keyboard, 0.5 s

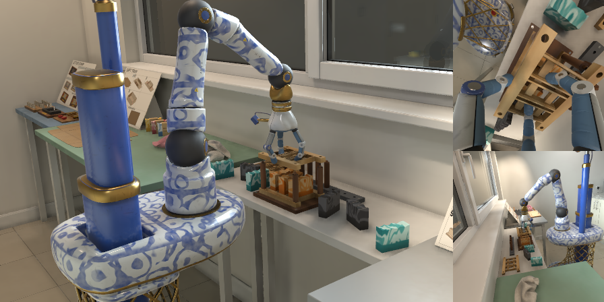R 151 482 1598, 2 100 1, 83 -2 56, 62, tips 0 -36 146, 35 20 146, -35 21 146. Base. Camera 627, -1 27 96, 100 5 0

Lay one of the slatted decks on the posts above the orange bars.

> a2 f11 s1 x15 thumb 0 -1 1 index 0 1 -1
